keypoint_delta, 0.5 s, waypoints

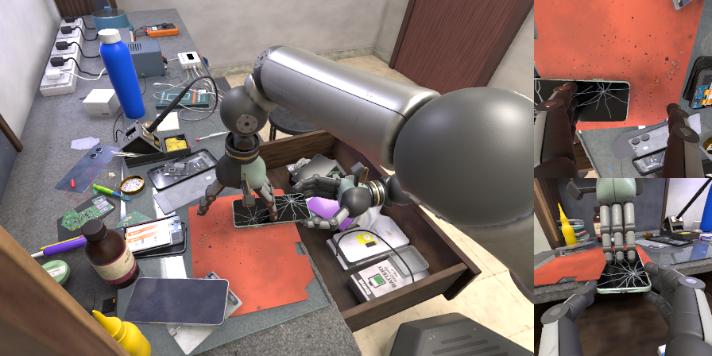R 95 508 430, -98 9 -18, -18 0 98, 73, tips 0 -45 145, 23 38 147, 0 46 147, -23 38 146. L -50 482 403, -9 100 -1, -99 -9 -14, 126, tips 0 75 145, 23 -73 147, 0 -74 147, -23 -74 147. Camera 514, 2 70 72, 100 -2 0

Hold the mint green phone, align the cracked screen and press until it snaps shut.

R499500501498500515504500484t500502500i500500500m500497500r500500500 L508499499486489499483509502t500501500i500499500m500502500r500500500
